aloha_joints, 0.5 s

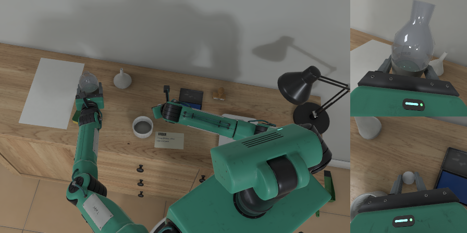R joints 19 21 -42 88 -2 -69 -122, 623 -194 28, 55 -15 -82, -26 -97 1, 34. L joints 50 6 -73 36 -107 -10 -16, 850 24 99, 85 -46 -27, -48 -88 -1, 77. Torso joints 821. Camera 42 296 1456, 32 -32 -89, -59 -80 8
[0.872, 0.113, -1.283, 0.629, -1.871, -0.178, -0.273, 0.70, 0.329, 0.365, -0.734, 1.529, -0.029, -1.200, -2.121, 0.31, 0.821]

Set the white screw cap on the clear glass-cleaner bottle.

[0.628, 0.066, -0.743, 0.877, -1.929, 0.074, -0.775, 0.61, 0.410, 0.399, -0.721, 1.708, 0.100, -1.357, -2.262, 0.00, 0.821]
